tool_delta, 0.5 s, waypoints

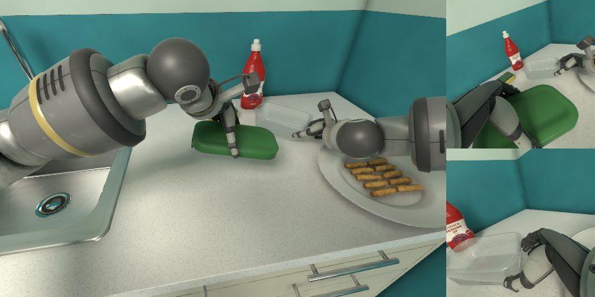R 225 311 488, -53 59 61, 76 0 65, 59, tips 13 4 104, 18 75 105, 3 75 105, -10 71 102, -23 72 92. L 24 236 349, 35 93 1, -2 2 -100, 81, tips 13 19 99, 18 -90 104, 3 -87 105, -10 -87 102, -24 -96 80. Camera 1252, 0 61 79, 100 0 0

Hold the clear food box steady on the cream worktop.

R504474503517500486502t500499500i500501500m500500500r500506500l500506499 L563404521493501519500t496489503i499516504m500510500r501506501l500500500
